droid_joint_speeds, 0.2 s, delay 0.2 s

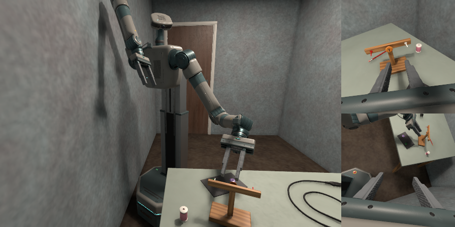R joints 153 -11 -128 127 39 3 -95, 353 188 419, 6 49 -87, 96 21 19, 86. L joints -15 27 48 97 -118 55 -37, 464 707 114, 84 11 -52, 13 -99 0, 39. Torso joints 841. Camera 1019 867 503, -75 -60 -27, -62 78 -1

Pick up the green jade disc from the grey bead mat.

[0.02, -0.03, 0.05, -0.04, -0.74, -0.01, 0.83, 0.33, -0.03, 0.01, 0.00, 0.00, 0.06, 0.01, -0.07, 0.69, -0.003]
